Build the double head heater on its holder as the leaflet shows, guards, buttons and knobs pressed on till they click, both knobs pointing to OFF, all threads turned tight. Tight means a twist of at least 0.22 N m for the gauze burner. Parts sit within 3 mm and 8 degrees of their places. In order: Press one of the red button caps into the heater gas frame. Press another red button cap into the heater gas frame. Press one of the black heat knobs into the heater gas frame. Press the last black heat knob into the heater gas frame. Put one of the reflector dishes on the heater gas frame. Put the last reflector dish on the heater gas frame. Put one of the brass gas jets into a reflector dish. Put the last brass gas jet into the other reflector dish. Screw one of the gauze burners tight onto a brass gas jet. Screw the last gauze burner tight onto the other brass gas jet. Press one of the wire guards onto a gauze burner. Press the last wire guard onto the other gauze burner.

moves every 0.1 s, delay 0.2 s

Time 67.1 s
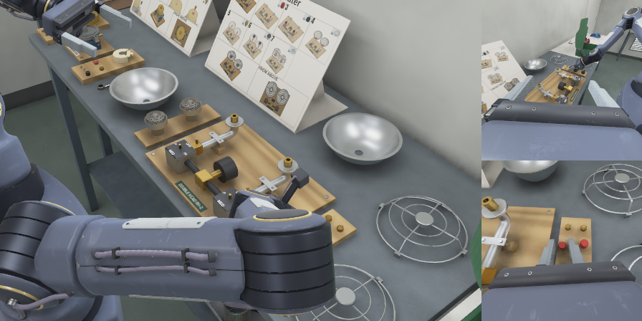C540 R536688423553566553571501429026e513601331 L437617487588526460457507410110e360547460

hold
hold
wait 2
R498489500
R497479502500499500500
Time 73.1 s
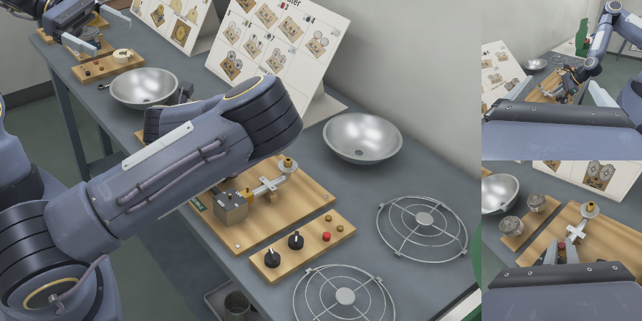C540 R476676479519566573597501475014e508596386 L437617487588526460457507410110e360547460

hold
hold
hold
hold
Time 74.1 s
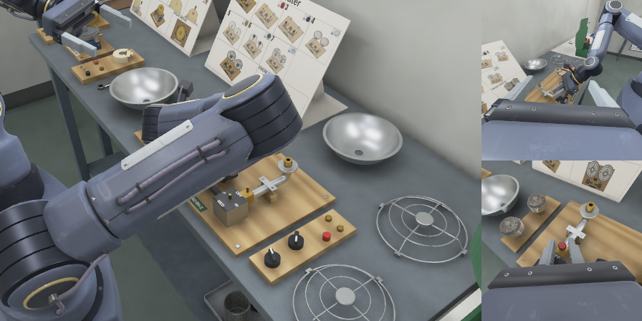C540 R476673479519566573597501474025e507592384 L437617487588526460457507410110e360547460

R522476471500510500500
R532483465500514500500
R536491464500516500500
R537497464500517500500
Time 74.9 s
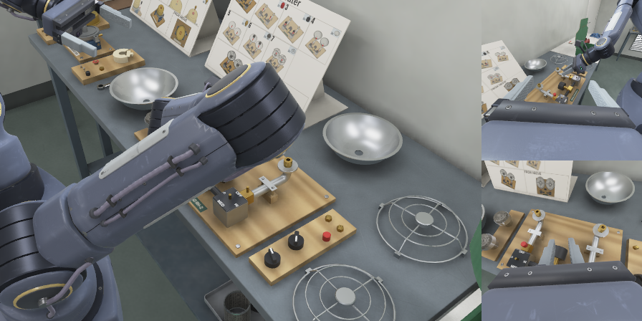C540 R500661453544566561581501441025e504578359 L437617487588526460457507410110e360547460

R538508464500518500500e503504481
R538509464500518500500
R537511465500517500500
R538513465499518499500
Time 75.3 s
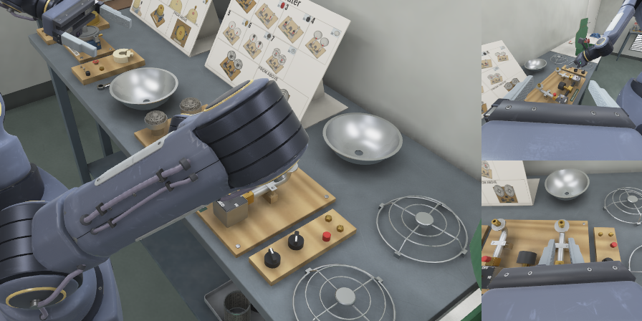C540 R517664437558566548563501422025e505578350 L437618487588526460457507410110e360547460

R536515467499517499500
R535519468500517499500
R531524472500515500500
R526526479500511500500
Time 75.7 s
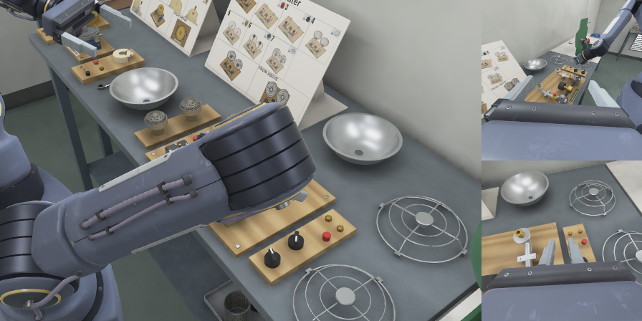C540 R535672421570566528537500407025e508583346 L437617487588526460457507410110e360547460

R518525488500507500500
R509520496
R503511499
hold
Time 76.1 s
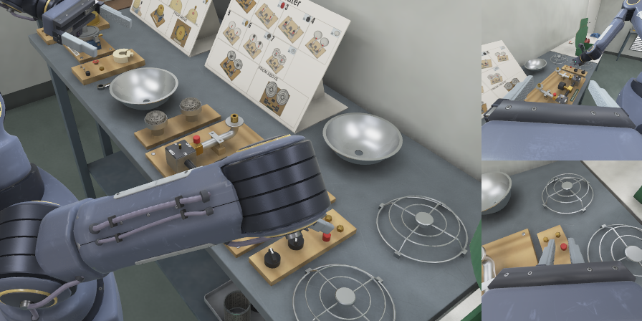C540 R544683415573566520527500404025e512591346 L437617487588526460457507410110e360547460

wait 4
R499499500
hold
hold
hold
R500504500
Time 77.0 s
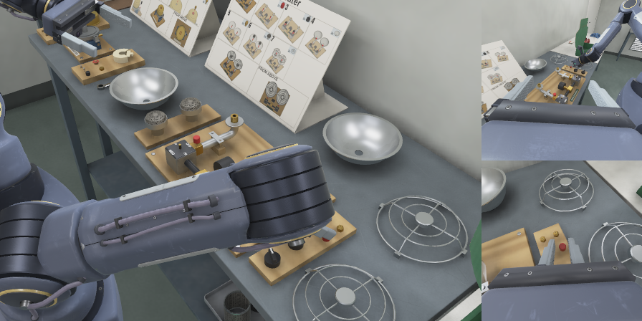C540 R544683415573566520527500404025e513592347 L437617487588526460457507410110e360547460

R501508500
R502510500
R501509499
R500505499
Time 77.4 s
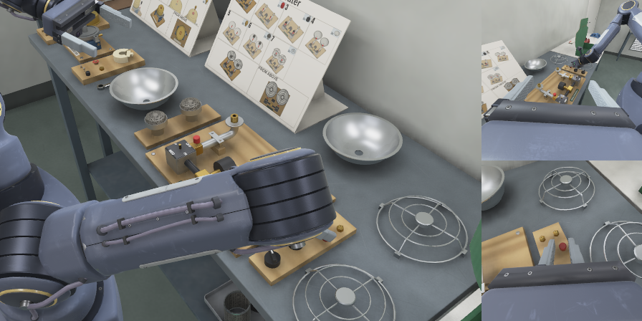C540 R545687415573566520527500404025e514595347 L437617487588526460457507410110e360547460

hold
hold
R500499500500500500474
hold
hold
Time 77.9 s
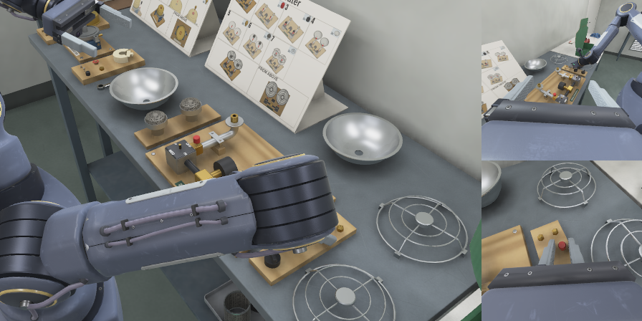C540 R545688415573566520527500404025e514596348 L437617487588526460457507410110e360547460

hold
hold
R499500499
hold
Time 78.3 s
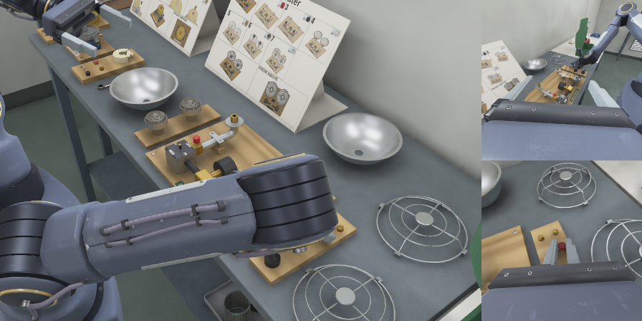C540 R545688415573566520527500404014e514596348 L437617487588526460457507410110e360547460

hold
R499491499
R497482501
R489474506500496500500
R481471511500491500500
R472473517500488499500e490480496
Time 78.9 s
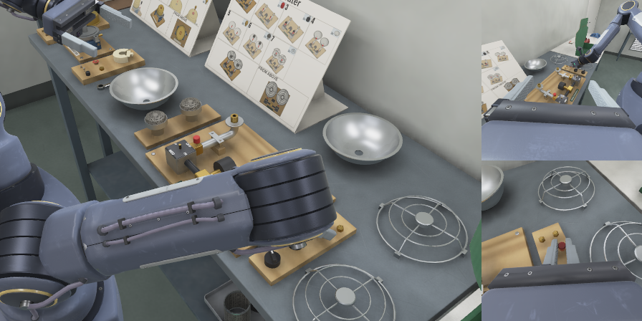C540 R544683416572566521527500404015e512590347 L437617487588526460457507410110e360547460

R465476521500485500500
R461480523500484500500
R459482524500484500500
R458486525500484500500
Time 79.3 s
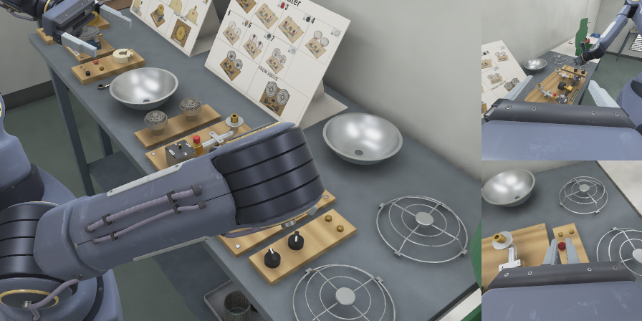C540 R531672424567566534546500411014e507582347 L437617487588526460457507410110e360547460

R458491524500485500500
R462498521501487500500
R466506518500488500500
R480513511500493500500
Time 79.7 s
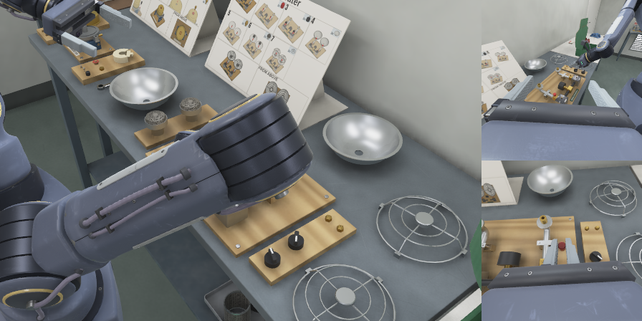C540 R513667435558566549565500424014e506580352 L437617487588526460457507410110e360547460

R491516504
R498511500
hold
hold
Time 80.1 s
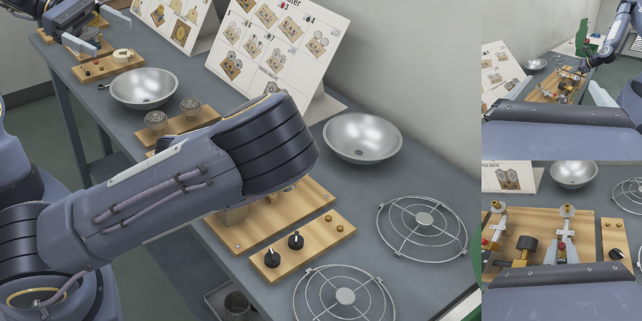C540 R506672439553566553571500430014e509586358 L437618487588526460457507410110e360547460

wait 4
R500500499
hold
hold
hold
R499499498
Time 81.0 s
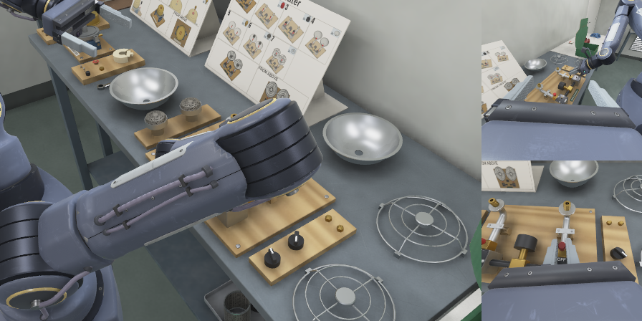C540 R506673439553566553571500430014e510586357 L437617487588526460457507410110e360547460

R499499498500499501500
R499500499
R500502499
R499504499
R499504499
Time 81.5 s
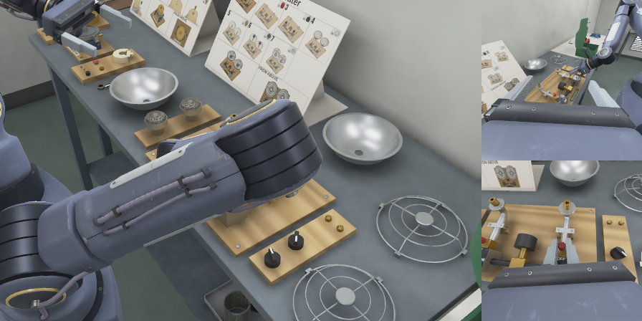C540 R506673439552566554572500430014e510586357 L437617487588526460457507410110e360547460

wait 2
R500500499
hold
R499500499
R499502499
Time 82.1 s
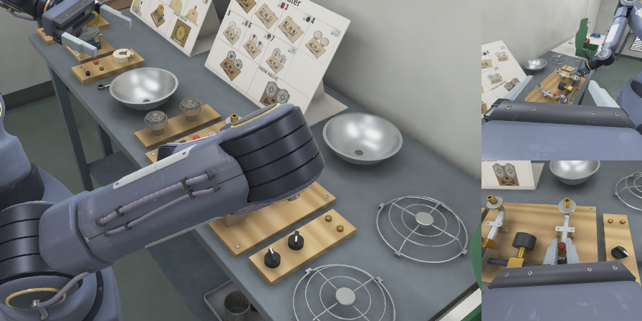C540 R506675439552566554572500430014e510587357 L437617487588526460457507410110e360547460

R499505499
R500507499
R499508499
hold
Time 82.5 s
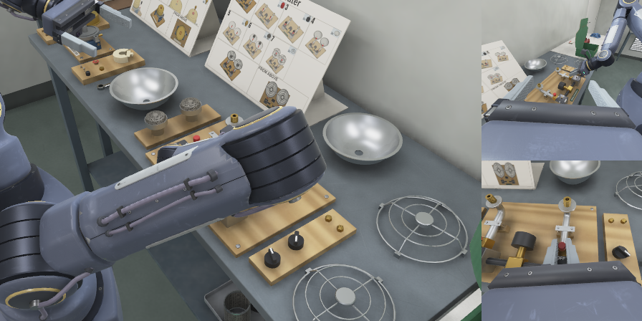C540 R506676439553565554572500430014e511589358 L437617487588526460457507410110e360547460

hold
hold
R499503499
R499498499
hold
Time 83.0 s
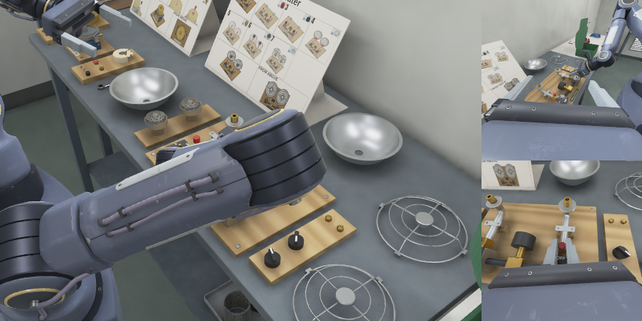C540 R506676439553565554572500430014e511589358 L437618487588526460457507410110e360547460

R499497499
hold
hold
R499497499501500500511
hold
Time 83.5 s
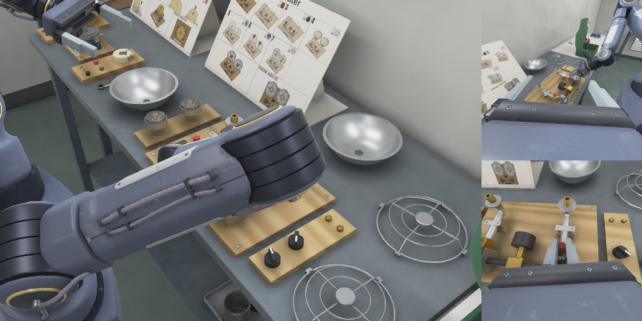C540 R506676439552566554572500430014e511588358 L437617487588526460457507410110e360547460

R499497499500500499500
hold
hold
hold
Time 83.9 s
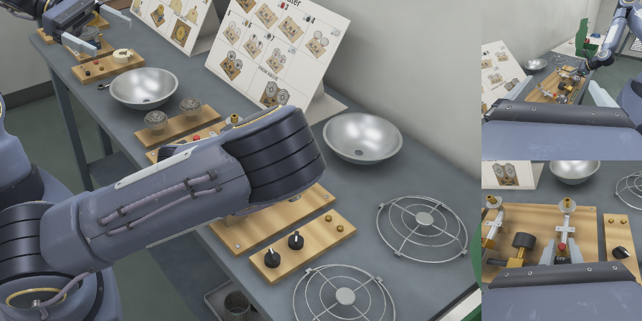C540 R506675439553566554572500430025e511588358 L437617487588526460457507410110e360547460

hold
hold
R498491497
R497481495
R498477488500496500500
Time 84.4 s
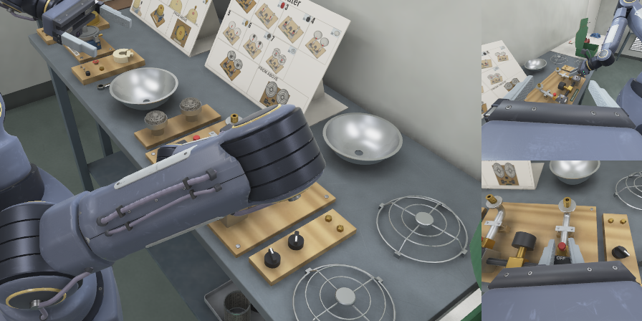C540 R506674438553566554572500430025e510586357 L437618487588526460457507410110e360547460

R501478481500491500519
R505486476499487501500
R506494474499484501500
R507500473499482500500
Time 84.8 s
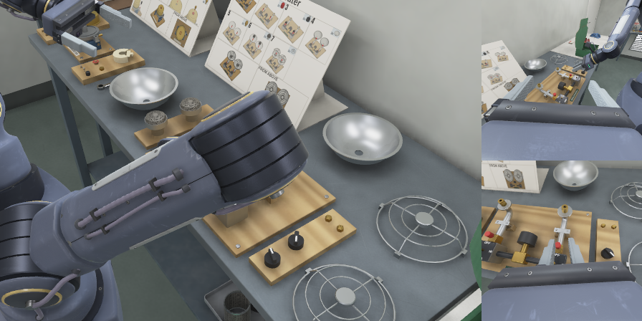C540 R506665431546567559579500439025e501575342 L437617487588526460457507410110e360547460

R508503473499482500500
R508504473499483500500
R507505474499483500500
R507508473499482501500
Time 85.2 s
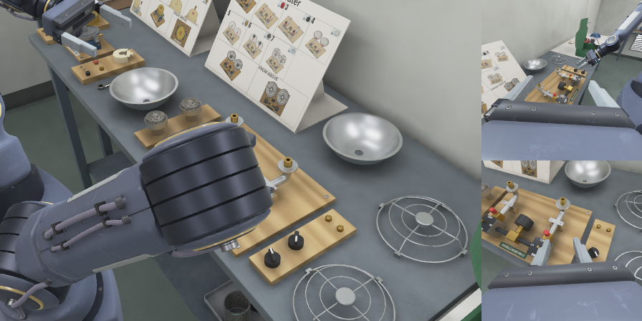C540 R510667418527568569594499465044e493572324 L437617487588526460457507410110e360547460

R508509474499482501500
R507510475500483500500
R507512475499483500500
R506515478499484501500
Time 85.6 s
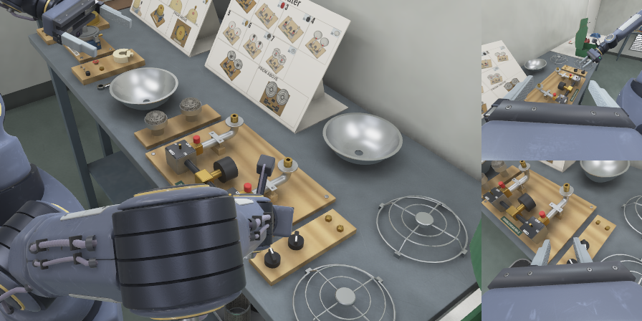C540 R513670408510569572599499488044e489577311 L437617487588526460457507410110e360547460

R505518482499486501500
R503520489499490500500
R501519496500495500500
R499512499
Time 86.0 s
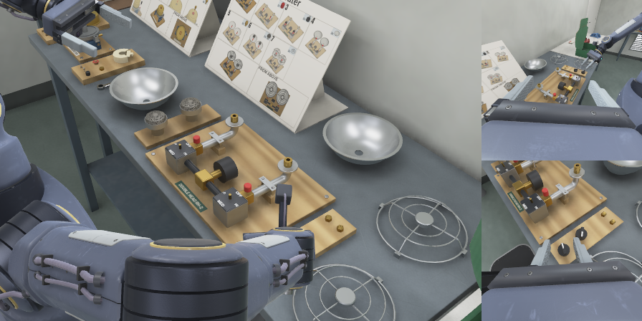C540 R516678401494569572600500508044e492585307 L437617486588526460457507410110e360547460

hold
hold
hold
hold
R499499500
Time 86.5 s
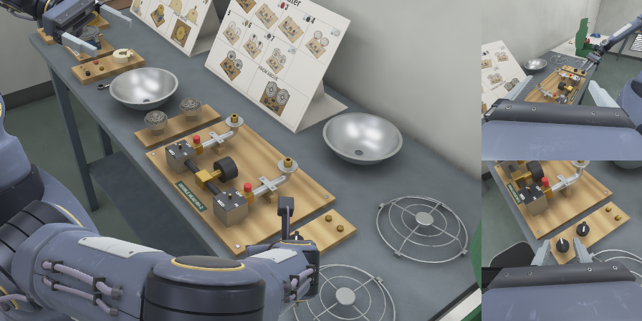C540 R516681400493569572600500509044e494588306 L437617486588526460457507410110e360547460

R499499501
hold
R499499500
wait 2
R499499500496500499500
R499500501492500499500
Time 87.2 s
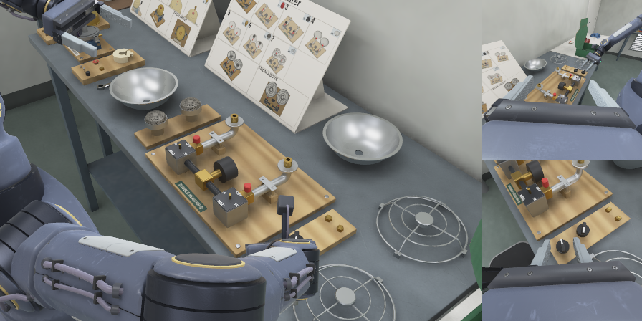C540 R516681401493569572600500509044e494588307 L437617486588526460457507410110e360547460

R499505502
R499512502
R499515502
R499514502
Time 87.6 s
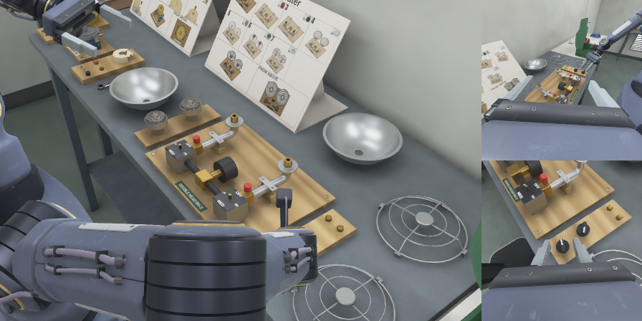C540 R515683402494574567600500509044e496585312 L437618487588526460457507410110e360547460

R499508502
hold
hold
R499499499499500500460
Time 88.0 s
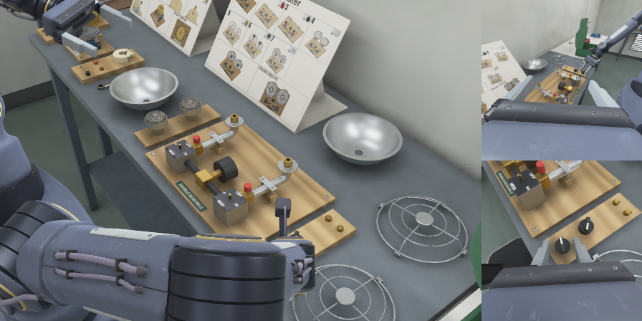C540 R515688403493574567600500510044e499588313 L437617486588526460457507410110e360547460

R500499499499500500460
R500499499500500500460
hold
R499499500500500500470
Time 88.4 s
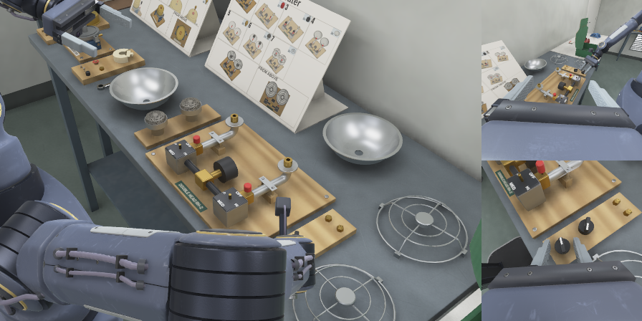C540 R516688402493575566600500509036e499588313 L437617487588526460457507410110e360547460

hold
hold
hold
hold
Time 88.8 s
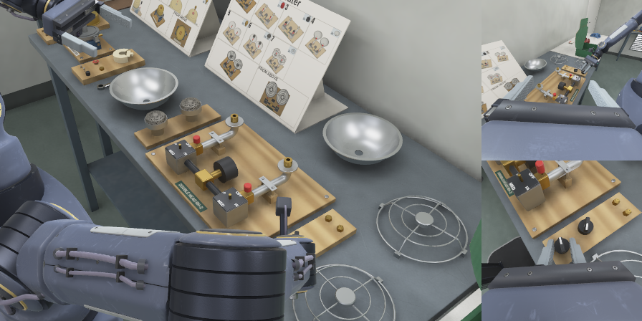C540 R516688402493575566600500509029e499588314 L437617486588526460457507410110e360547460

hold
R498490500
R497480502501501500500
R493472508500504500500
R488468517500508500500
R483471525500512500500
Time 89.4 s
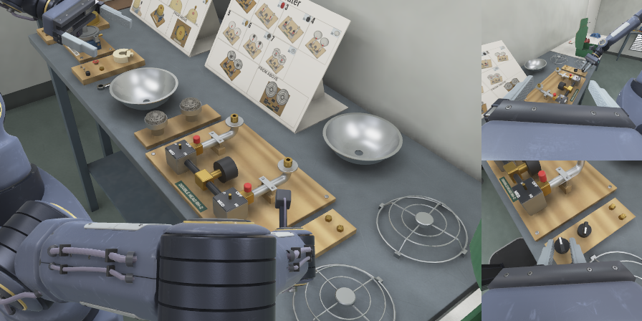C540 R514680404495574567600501507029e495581315 L437617486588526460457507410110e360547460

R480476530500515500500
R478480532500517500500
R478482533501518499500
R477485533501517499500
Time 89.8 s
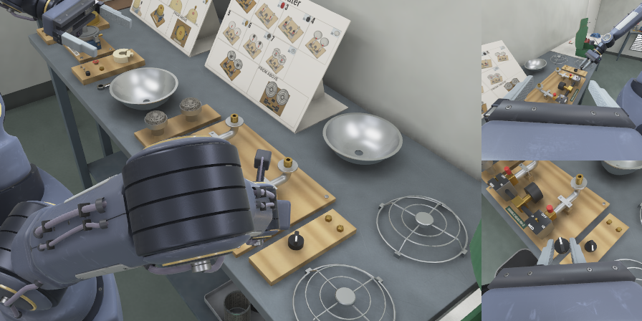C540 R505669419512575565598501481030e490568327 L437617487588526460457507410110e360547460

R478487532500516500500
R477488533500517500500
R476489533500517500500
R475491532500517500500
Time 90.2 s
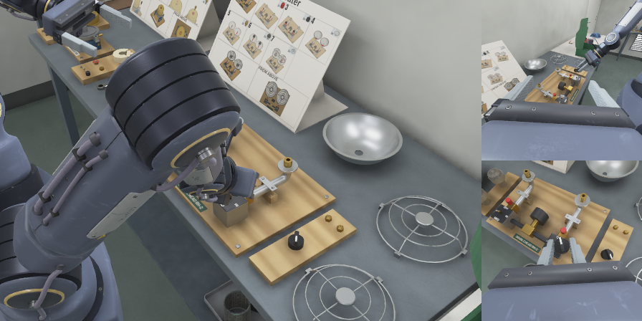C540 R496664433529575560590500457030e486559348 L437618487588526460457507410110e360547460

R476492533500517500500
R475493534500517500500
R474494533500517500500
R474496533500517500500
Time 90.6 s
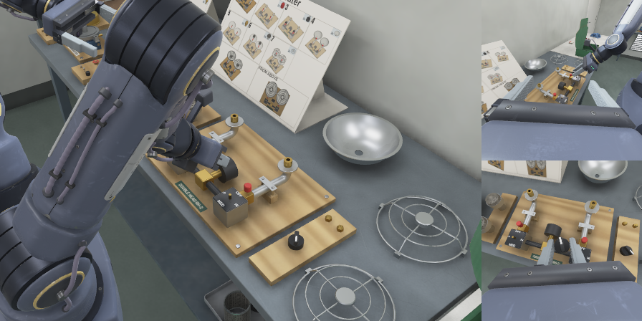C540 R487661446541575552578500437030e482557369 L437618487588526460457507410110e360547460

R475498533500517500500
R475502532500517500500
R475505532500517500500
R477512529501514500500
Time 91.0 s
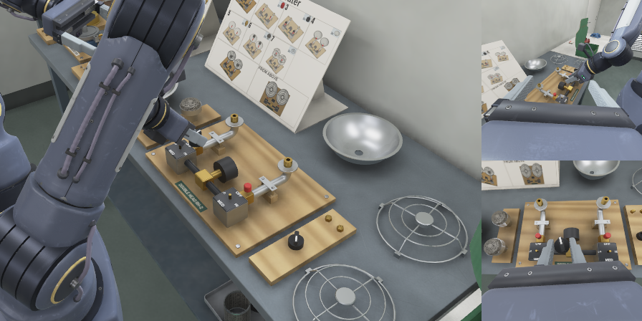C540 R475661463555575537556500417030e476562391 L437618487588526460457507410110e360547460

R480519524501511500500
R488522515501506500500
R495521506500502500500
R499513500
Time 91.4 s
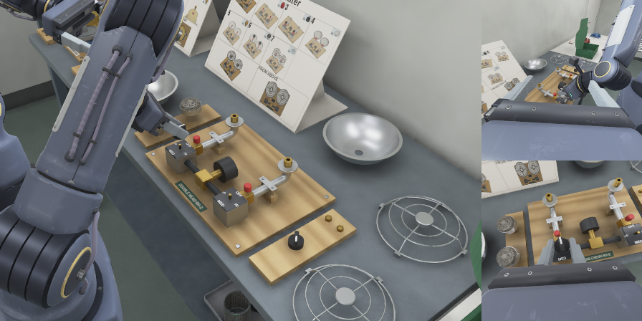C540 R468668472559575529544500410029e469571409 L437618487588526460457507410110e360547460

hold
hold
hold
hold
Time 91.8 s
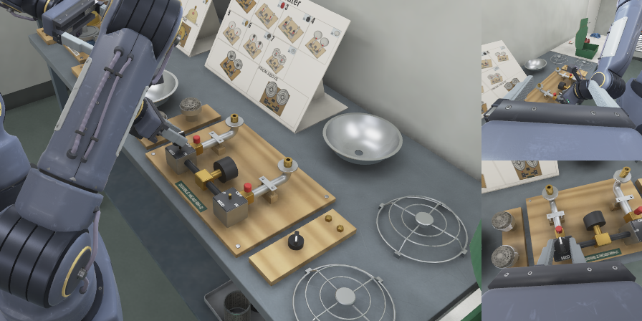C540 R468672472559575529544500410029e468573411 L437618487588526460457507410110e360547460

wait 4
R501500498500501500500
R501501497
R501503497
R500504498
R500504499
